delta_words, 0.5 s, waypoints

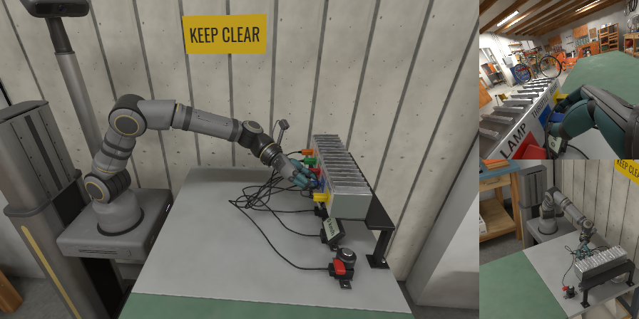R 181 371 524, 87 47 -9, -10 -1 -99, 15, tips 14 20 104, 13 58 105, 5 37 62. Base. Camera 536, -1 50 87, 100 2 0

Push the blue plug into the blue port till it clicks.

R left 30 down 4 away 3 tipaway 0 close 15t499515497i502488497m500500498 B500500500
